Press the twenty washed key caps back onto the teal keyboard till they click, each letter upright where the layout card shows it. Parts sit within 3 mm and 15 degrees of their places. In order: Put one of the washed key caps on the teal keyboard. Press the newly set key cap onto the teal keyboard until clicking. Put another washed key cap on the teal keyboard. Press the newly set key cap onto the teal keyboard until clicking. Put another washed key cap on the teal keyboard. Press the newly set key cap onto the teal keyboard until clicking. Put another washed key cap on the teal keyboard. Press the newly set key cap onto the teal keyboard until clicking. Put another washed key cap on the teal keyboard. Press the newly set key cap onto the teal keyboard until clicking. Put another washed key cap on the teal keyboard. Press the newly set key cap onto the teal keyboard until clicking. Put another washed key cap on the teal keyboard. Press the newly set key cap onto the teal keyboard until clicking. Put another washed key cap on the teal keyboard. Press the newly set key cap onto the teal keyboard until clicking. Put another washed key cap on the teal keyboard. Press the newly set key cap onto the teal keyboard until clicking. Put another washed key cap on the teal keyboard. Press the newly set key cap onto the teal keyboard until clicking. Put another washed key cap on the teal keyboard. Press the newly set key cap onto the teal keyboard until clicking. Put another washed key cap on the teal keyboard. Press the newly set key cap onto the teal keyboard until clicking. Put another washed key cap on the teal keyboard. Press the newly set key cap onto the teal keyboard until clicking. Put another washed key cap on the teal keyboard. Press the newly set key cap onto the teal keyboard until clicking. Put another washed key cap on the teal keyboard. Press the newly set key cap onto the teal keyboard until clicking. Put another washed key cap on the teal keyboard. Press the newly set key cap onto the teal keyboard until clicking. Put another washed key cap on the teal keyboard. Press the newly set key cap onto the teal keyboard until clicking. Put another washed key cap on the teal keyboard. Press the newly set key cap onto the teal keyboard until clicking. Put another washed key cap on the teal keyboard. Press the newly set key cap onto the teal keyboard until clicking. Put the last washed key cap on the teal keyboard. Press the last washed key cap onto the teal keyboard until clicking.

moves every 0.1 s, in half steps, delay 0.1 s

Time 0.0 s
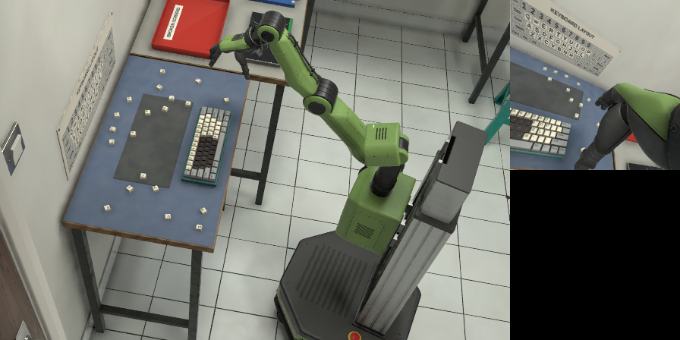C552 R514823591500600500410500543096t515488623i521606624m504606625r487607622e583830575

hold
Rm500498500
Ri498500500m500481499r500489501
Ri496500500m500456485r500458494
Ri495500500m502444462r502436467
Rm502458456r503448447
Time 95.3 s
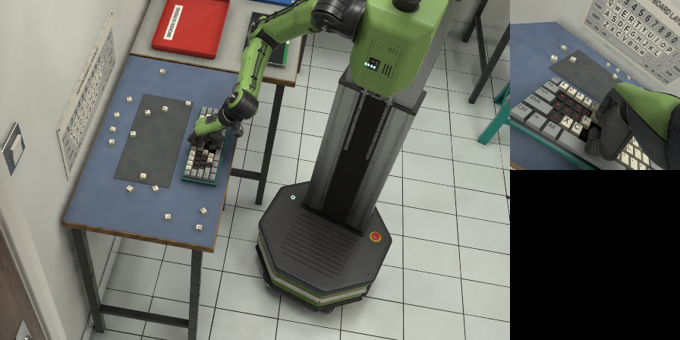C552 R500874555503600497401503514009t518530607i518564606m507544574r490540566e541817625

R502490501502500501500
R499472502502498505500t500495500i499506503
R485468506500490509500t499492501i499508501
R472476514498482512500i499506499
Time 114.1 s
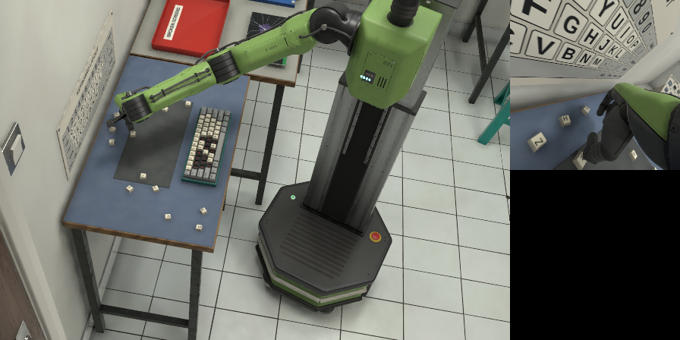C552 R434872581503599514463488592021t517522607i517572608m507543574r490540566e508814584

R463520546486520501500
R474522536485514503500
R481520522488508505500
R490514510494502503500
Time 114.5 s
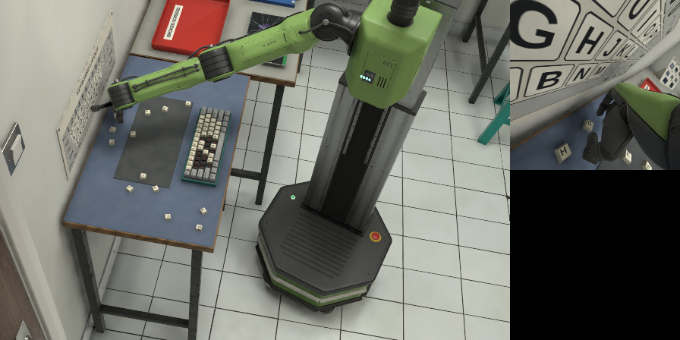C552 R428876588503600503473497596021t517522607i517572608m507543574r490540566e503806577

R495506504496500503500
hold
R500500500500500500500
hold
Rt500501500i500499500
R501502498t500505500i500495500
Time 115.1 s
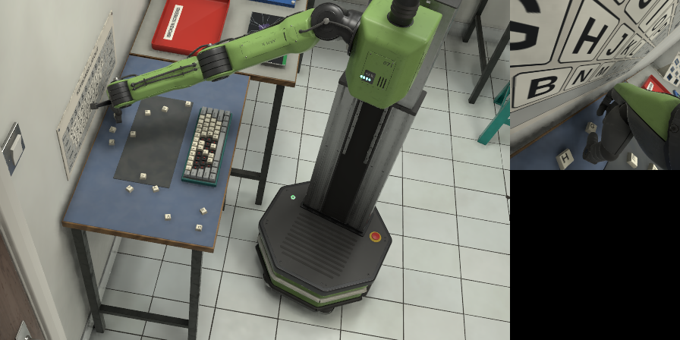C552 R427877589502600502473499596021t517522607i517572608m507543574r490540566e503805577

R502508501499500502500
R502514501i501495500
R502514501498500504500
R500512500
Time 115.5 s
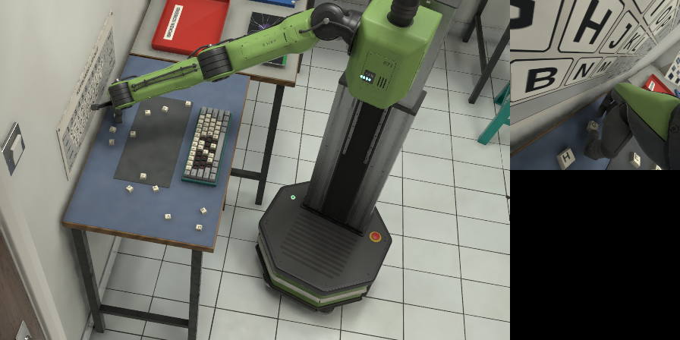C552 R427880589501600501473499596013t517527607i518566608m507543574r490540566e503806576

R500508500497500501500t500497500i500499500
R500504500t500500499i500497499m500500498r500500499
Rt501501500i499500500m499500500r501500500
Rt500501499i500499499
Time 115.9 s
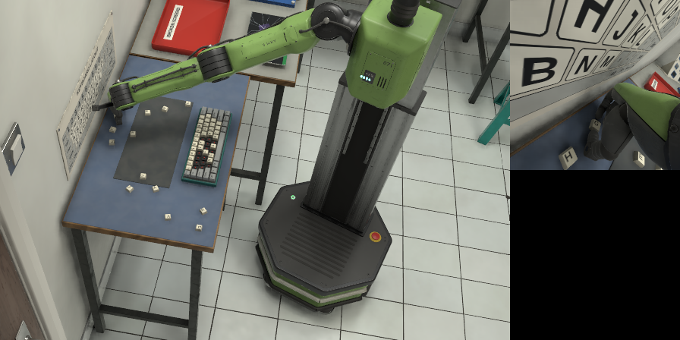C552 R427881589500600500473500596013t517526606i518564607m507543573r490540565e503805576

Rt500503499i500496499m500500498r500500498
Rt500505500i500496501m500500501r500500501
Ri500496501
Ri500496501
Rt500502500i500495500
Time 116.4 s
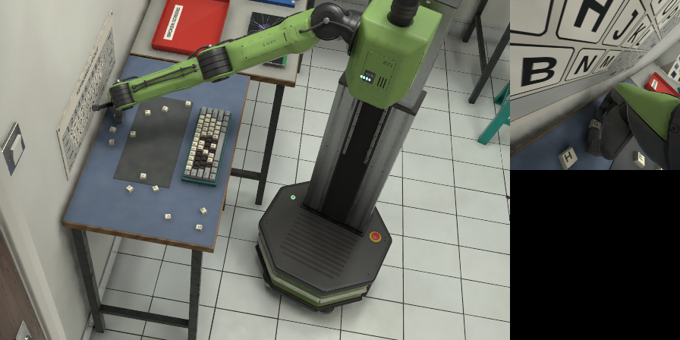C552 R427881589500600500473500596005t517532606i518561608m506543574r490540566e503805576

Rt501500500i500497500
Rt500500499i500498498m500501499r500500499
R501502498t501503498i501496497m500500497r500500497
Rt500504498
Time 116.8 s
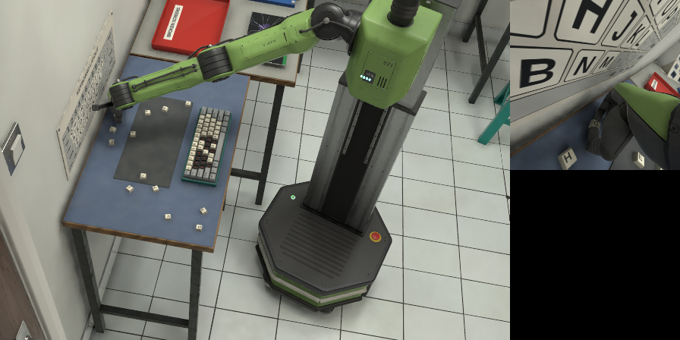C552 R427881589500600500473500596005t518531607i518559609m506543574r490540566e503805576

Rt500505498i501494498m500500497r500500497
Rm500500497r500500497
Rt500504498i501494497m500500497
Rm500500497r500500497
